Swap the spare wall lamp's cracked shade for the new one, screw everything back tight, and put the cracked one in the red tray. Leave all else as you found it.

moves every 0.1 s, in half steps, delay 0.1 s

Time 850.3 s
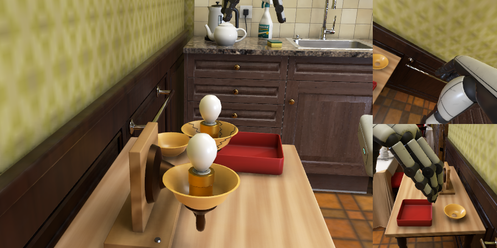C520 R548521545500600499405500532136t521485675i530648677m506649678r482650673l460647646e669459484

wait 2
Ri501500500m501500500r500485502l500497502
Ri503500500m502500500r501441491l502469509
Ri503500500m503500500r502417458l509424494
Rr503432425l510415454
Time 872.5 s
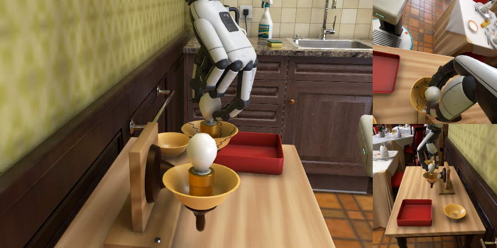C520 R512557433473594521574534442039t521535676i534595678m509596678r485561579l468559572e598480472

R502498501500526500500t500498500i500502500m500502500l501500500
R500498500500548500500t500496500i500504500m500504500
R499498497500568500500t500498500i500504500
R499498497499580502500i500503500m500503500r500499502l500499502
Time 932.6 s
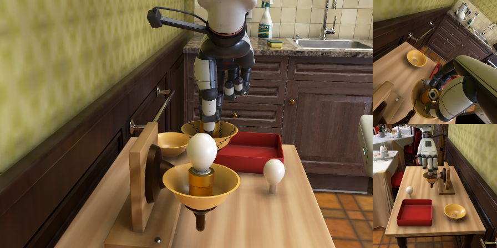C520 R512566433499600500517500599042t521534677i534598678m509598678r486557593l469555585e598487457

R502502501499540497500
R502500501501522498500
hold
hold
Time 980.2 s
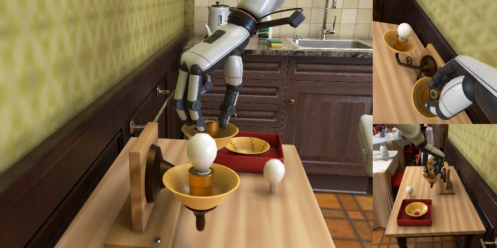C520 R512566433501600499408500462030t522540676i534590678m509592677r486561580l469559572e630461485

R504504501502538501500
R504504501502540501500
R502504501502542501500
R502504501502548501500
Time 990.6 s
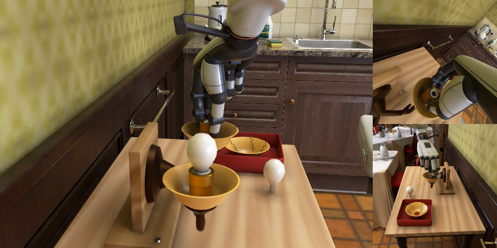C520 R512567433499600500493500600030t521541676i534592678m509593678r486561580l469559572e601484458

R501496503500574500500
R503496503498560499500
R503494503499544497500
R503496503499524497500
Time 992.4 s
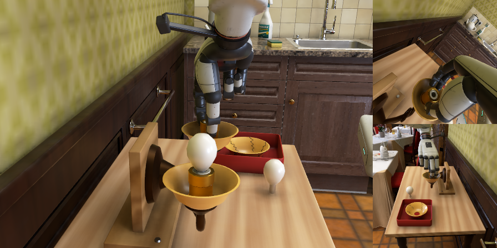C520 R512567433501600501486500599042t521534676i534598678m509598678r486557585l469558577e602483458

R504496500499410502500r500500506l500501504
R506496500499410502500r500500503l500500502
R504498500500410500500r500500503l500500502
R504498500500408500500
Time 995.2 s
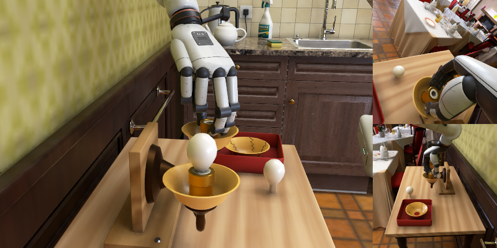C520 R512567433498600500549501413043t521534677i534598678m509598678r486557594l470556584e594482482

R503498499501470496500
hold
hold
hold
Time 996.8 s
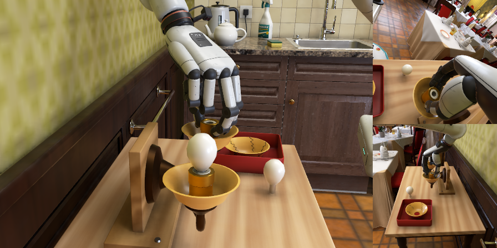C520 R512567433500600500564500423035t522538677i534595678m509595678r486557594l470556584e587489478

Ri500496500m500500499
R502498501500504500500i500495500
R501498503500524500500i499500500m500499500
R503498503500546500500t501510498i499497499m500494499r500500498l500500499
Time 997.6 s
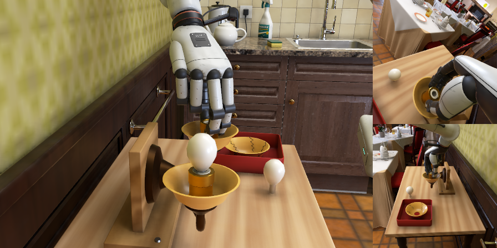C520 R512567433501600501522501402030t522539676i534590678m509592678r486557590l470556581e598478483

R502496501499588504500r500500496
R503496503499582504500r500501496l500501497
R503496503500574506500r500501496l500501497
R502498501500568504500
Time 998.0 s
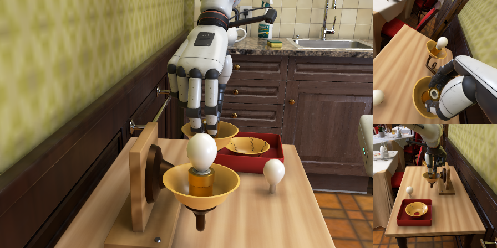C520 R512567433502600500452501412030t522540676i534590678m509592678r486557585l470557576e618465486

R501498503500558504500r499501497l500501497
R501498503501550503500
R501496503501544503500r499502498l500501498
R501498503501540503500
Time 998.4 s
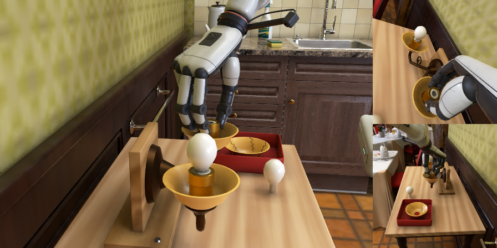C520 R512567433502600499420501440030t522540676i534590678m509592678r486558581l469559573e627462485

R502498501501538503500
R502498501502536501500t501521494r500502499
R502498501502534501500
R504498501502536501500
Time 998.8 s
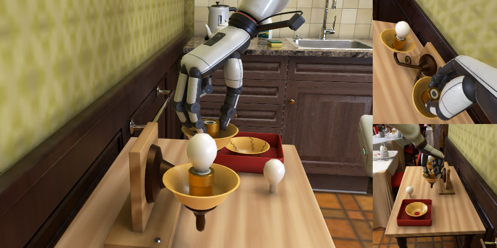C520 R512568433501600500407501462030t522540676i534590678m508591678r486560580l469559572e629461485

R504498501502540501500
R504498501502542501500
R504496501500548500500
R504496501500556500500
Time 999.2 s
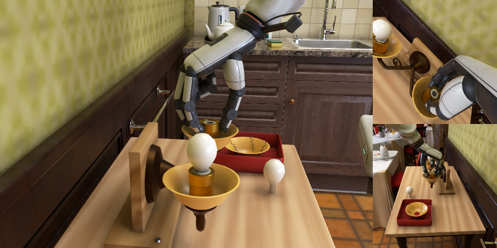C520 R512568433501600500400501495030t522540676i534591678m508592678r486561580l469559572e630461482

R504496501502564501500
R501496503502578501500
R501496503502590501500
R501494503503592499500
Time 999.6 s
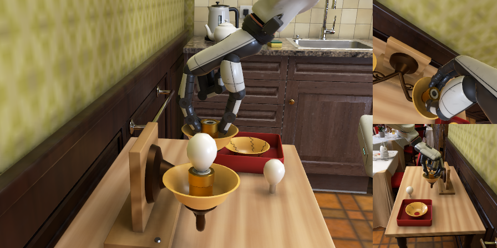C520 R512568433500600499411500546030t522540676i534591678m508592678r486561580l469559572e624465474

R501494503501590498500
R501494503501590498500
R501494503501590498500
R502496501501588498500
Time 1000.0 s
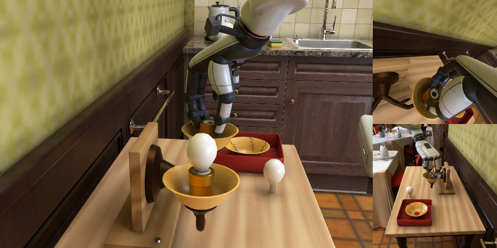C520 R512568433499600499453500588030t522539676i534590678m508591678r486561580l469559572e613473465

R502496501501586498500
R502494501499580497500
R504496501499574497500
R504496501498560499500
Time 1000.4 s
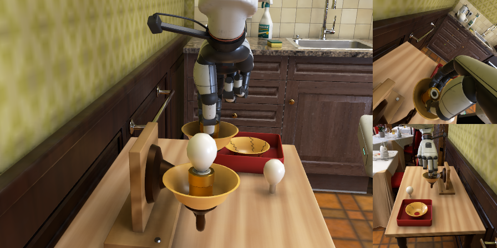C520 R512568433499600501515499599030t521540676i534590678m508591678r486561580l469559572e598488456

R502496501498544499500
R502496501497524497500
hold
R504496501498500499500
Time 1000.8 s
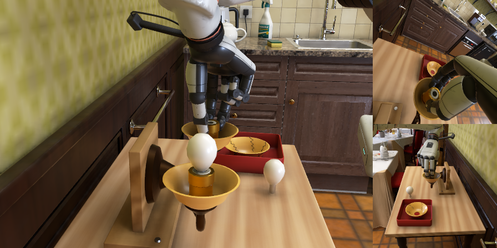C520 R511568433500600501547499588030t520540676i534590678m508592678r486561580l469559572e589499455

hold
Rt501514497i499494498m500491496r499501499l500501500
hold
Rr500500499
R504494500
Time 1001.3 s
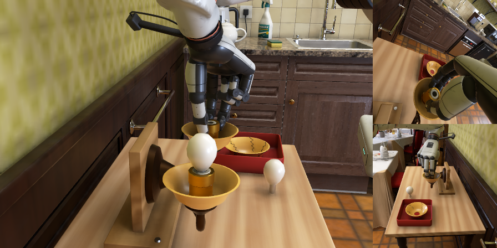C520 R511568433500600500547500588030t521539676i534590678m508592678r485562579l469560572e589499455

R504492500
hold
Rt502517496i498492498m500489496
Rt502519495i498491498m500488495
Rt502520495
Rt501509498i499495499m500494498
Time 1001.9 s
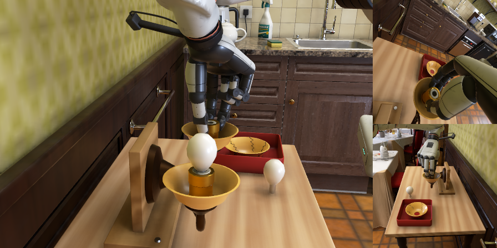C520 R512568433500600500547500588030t521540676i534591678m509592678r486561579l469560572e589499455

Rt500499500i500500499m499500500
Rt500499500i500501500m500501500
R504494501500498500500t500498500i500501500m500501500
R503498503500488500500t500498500i500502500m500502500
R503500503500470500500t500497500i500503500m500503500
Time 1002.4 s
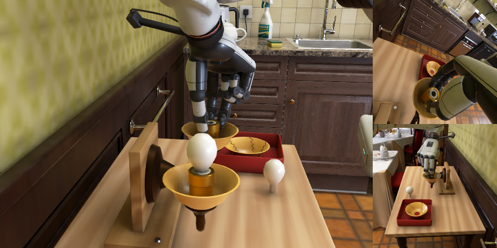C520 R512567433500600500546500589035t521538677i534593678m508594679r486561579l469560572e589498455

R504498501500452500500t500496500i500504500m500505499r500499502l500499502
R504496500500436500500i500503500m501503499r500497509l501496505
R504496501500424500500t500499500r500498506l501498506
R504496501499416502500r500496506l502497505
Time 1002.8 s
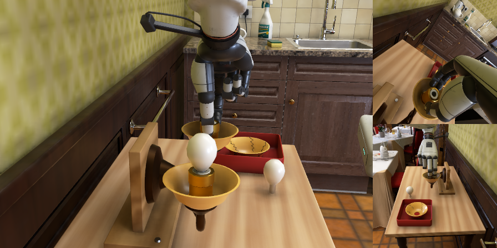C520 R512567433501600500499500600043t521534677i534598678m509599678r486559586l469557577e601484458

R504496501499414502500r500497505l501499506
R504496501501412503500l501499506
R504496501501412503500r500500503
R506498500499410502500r500501502l500500502
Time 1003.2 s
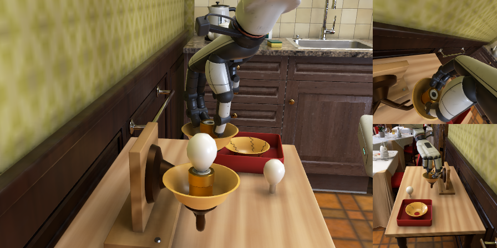C520 R512567433501600501445500583042t521534677i534598678m509599678r486556591l470555583e613473464

R506498502499408502500r500501502l500500501
R506498502499408502500r500501502
R503498503497416501500
R503498503497426501500
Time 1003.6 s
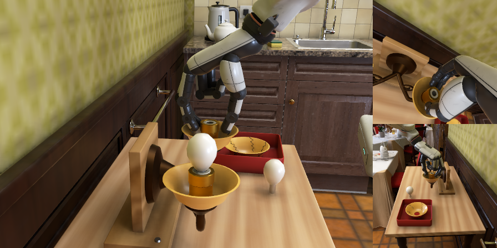C520 R512567432501600501405501530042t521534677i534598678m509599678r486557593l470555584e626464476

R501498503497436501500
R500496504497446501500
R500498504497456501500
R500498504498462499500
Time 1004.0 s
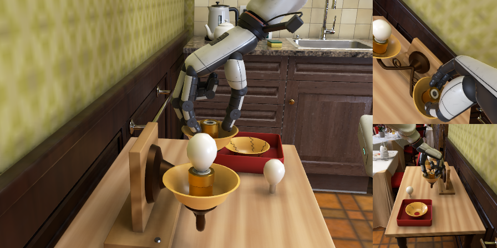C520 R512567432500600501402501481042t521534677i534598678m509599678r486557594l470555584e630461483

R500498504500462500500
R499498504498464499500
R500500504498466499500
R500500504498464499500
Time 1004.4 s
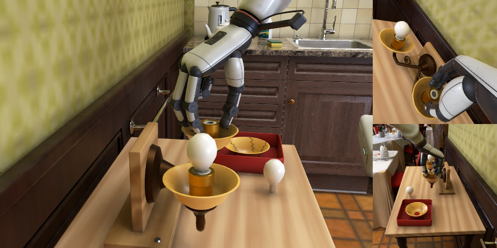C520 R512567433501600501409501458042t521534677i534598678m509599678r486557594l470555584e629461484

R501498503498462499500
R501498503498458499500
R503500503498454499500
R502498501498446499500
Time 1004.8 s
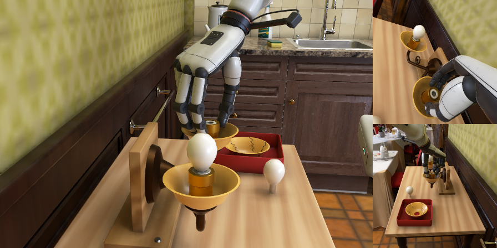C520 R512567433500600501426501433042t521534677i534598678m509599678r486557594l470555584e626462485

R502498501498442499500
R501500503499434497500
R501500503499424497500
R501500503499416497500
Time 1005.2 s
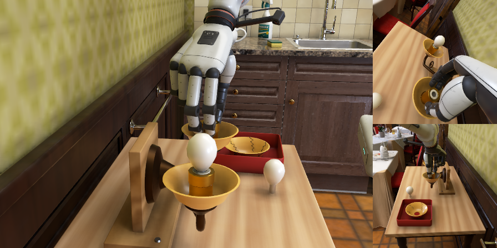C520 R512567433499600501465501406042t521534677i534598678m509599678r486557594l470555584e617466486

R501500503500412496500
R500500504500410496500
R500500504500412496500
R503500503502424494500
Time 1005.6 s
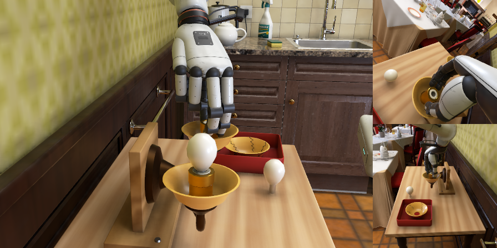C520 R511567433498600499538500407042t521534677i534598678m509599678r486557594l470555584e595480482

R504500501502438494500
R502500501501462496500
R502500501
R504498501501498496500
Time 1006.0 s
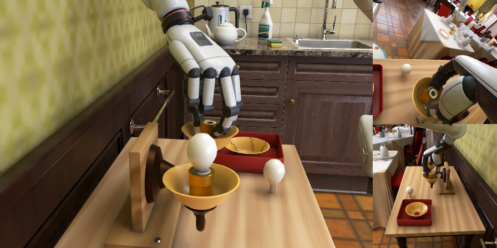C520 R511567433499600499564500423042t521534677i534598678m509599678r486557594l470555584e588488479

hold
hold
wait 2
R503500503
hold
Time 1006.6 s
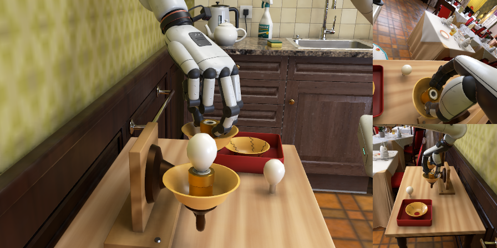C520 R512567433501600500564500423042t521534677i534598678m509599678r486557594l470555584e587490478

R501500503
hold
hold
hold
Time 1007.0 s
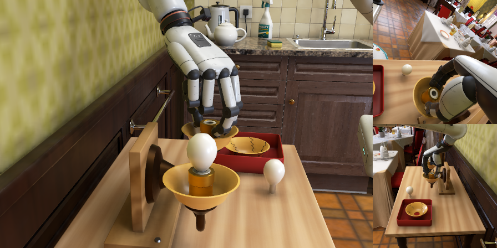C520 R512567433501600500564500423042t521534677i534598678m509599678r486557594l470555584e586490479

Rt500504500i500495500m500496500
Rt500505500i500494500m500495500
Rt500505500i500494500m500495500
Rt500504500i500494500m500495500
Rt500504499i499497499m500498499
R504498501500506500500t501512497i498494498m499495498r500501497l501501497
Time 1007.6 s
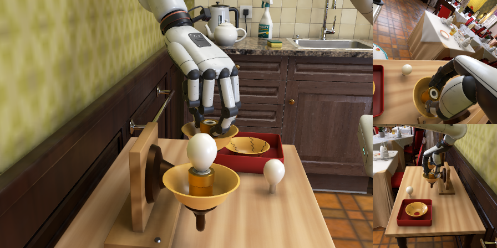C520 R512567433501600500564499423033t521538677i534592679m509593678r486557594l470555584e586490479

R503498503499524502500t502520494i498490496m499491496r500500496l501501496
R504498501499546502500t502522494i498489497m499490496r500500496
R504498501499566502500t503522494i499488497m500490496r500500496l501501496
R504496501499580502500r500500496
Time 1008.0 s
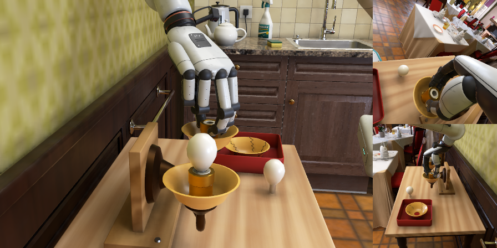C520 R512568433501600500549500413030t520540676i534591678m508593677r486557590l470556581e591485481

R504498501499588502500m500490497r500501496l500501497
R504498501499590504500r500501496l500500497
R504498501498586506500r499501496l500501497
R504498501499582504500
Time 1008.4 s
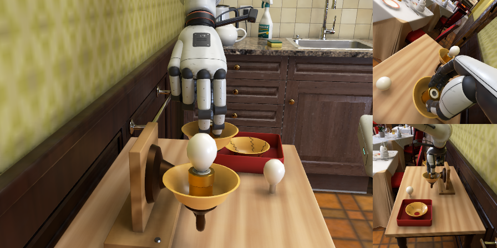C520 R512568433502600500488501401030t520540676i535591678m509592677r486558585l470558577e607471485

R502498501500576504500r499501497l500501497
R502498501500566504500
R504498501500558504500
R502498501501550503500i497489497r500502499l500501499
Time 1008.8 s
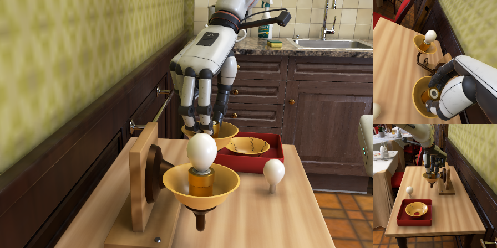C520 R512568433501600500436500423030t520540676i535591678m509592677r486559581l469559573e621464486

R502498501501544503500
R502498501501540503500
R502498501501538503500
R502498501502536501500
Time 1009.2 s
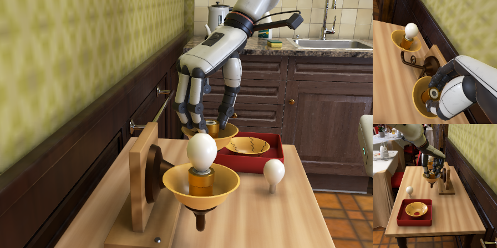C520 R512568433500600499412500453030t521540676i534591678m509592678r486560580l469560572e629461485

R502498501502534501500
R502498501502536501500
R502498501502538501500
R502498501500542500500
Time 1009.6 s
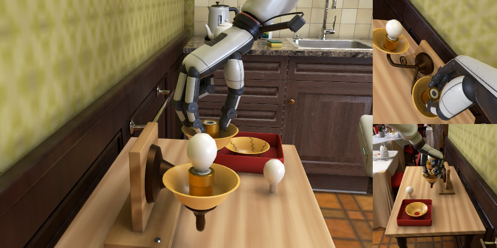C520 R512568433500600500403500474030t521540676i534591678m509592678r486560580l469560572e630461484

R504498501500548500500
R504498501502556501500
R502498501502564501500
R502498501502576501500
